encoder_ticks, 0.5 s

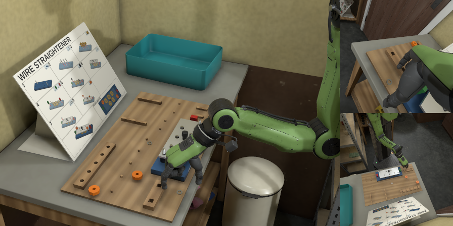R joints -3 -6 114 -75 -10, 461 -111 41, 0 0 -100, 99 14 0, 53, tips 15 -1 125, 15 91 124, 6 43 75, -10 40 66. Torso joints 757. Base. Camera 569 703 808, -8 -83 -55, -100 8 2
2020,1974,3342,1197,1929,53,15,-1,125,15,91,124,6,43,75,-10,40,66,757,0,0,2048

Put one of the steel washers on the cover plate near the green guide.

2023,1974,3331,1204,1924,21,17,22,106,17,69,107,6,43,74,-10,40,67,757,0,0,2048
